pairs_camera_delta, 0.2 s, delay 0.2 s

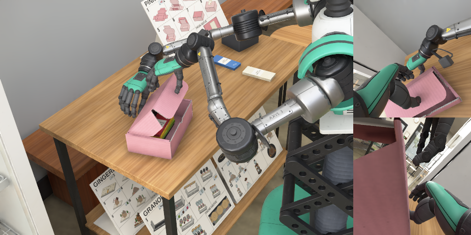R -135 -18 1607, -15 95 27, -46 18 -87, 31, tips 14 24 124, 21 70 125, 4 70 125, -13 71 122, -27 73 109. L -32 -97 1521, -3 77 64, 95 23 -23, 56, tips 14 -12 124, 21 -81 125, 4 -85 125, -12 -87 122, -27 -86 110. Base. Camera 1040, -6 -78 -62

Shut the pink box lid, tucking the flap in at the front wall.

R: position x=+0 y=+1 z=+0 rotation rx=+0.0 ry=+0.4 rz=+0.3 grip=+1 thumb thumb_x=+3 thumb_y=-1 thumb_z=+0 middle middle_x=+0 middle_y=+0 middle_z=+0 ring ring_x=+0 ring_y=+0 ring_z=+0 little little_x=+0 little_y=+0 little_z=+0 | L: position x=+1 y=+11 z=+8 rotation rx=+0.2 ry=-1.0 rz=+1.2 grip=-5 thumb thumb_x=+1 thumb_y=-1 thumb_z=+0 index index_x=+0 index_y=+1 index_z=+0 middle middle_x=+0 middle_y=+7 middle_z=+1 ring ring_x=-1 ring_y=+8 ring_z=+0 little little_x=+0 little_y=+5 little_z=-1 | base forward=+0 left=+0 turn_left=+0.0
